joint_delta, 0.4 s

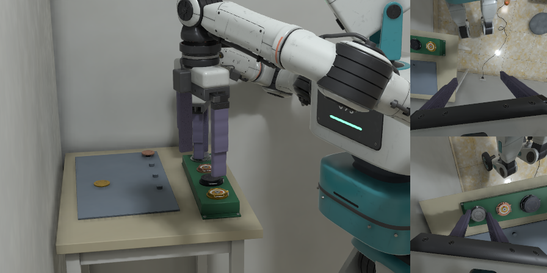R joints -53 68 75 129 -88 114 -126, 239 -467 854, 0 0 -100, 58 81 0, 47. L joints 117 6 -88 73 -65 102 -109, 440 -16 1013, 0 0 -100, 0 100 0, 128. Torso joints 233. Base. Camera 902 1015 1414, -39 -87 -31, -91 42 -1

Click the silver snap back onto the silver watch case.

R506505508497509511498479 B500500500
